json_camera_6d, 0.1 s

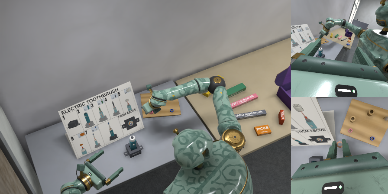R 15 67 2003, -25 30 92, 79 -49 37, 17. L -145 268 1575, 70 -52 49, 72 52 -47, 110. Base. Camera 1729, -2 -63 -77
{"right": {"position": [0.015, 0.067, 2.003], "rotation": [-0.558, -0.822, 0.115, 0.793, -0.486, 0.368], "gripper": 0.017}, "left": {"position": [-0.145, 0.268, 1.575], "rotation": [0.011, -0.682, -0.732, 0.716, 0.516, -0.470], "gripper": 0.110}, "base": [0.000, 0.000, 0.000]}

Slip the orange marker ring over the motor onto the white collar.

{"right": {"position": [-0.006, 0.091, 1.962], "rotation": [-0.640, -0.765, 0.072, 0.713, -0.556, 0.427], "gripper": 0.000}, "left": {"position": [-0.145, 0.268, 1.575], "rotation": [0.011, -0.682, -0.732, 0.717, 0.516, -0.469], "gripper": 0.110}, "base": [0.000, 0.000, 0.000]}
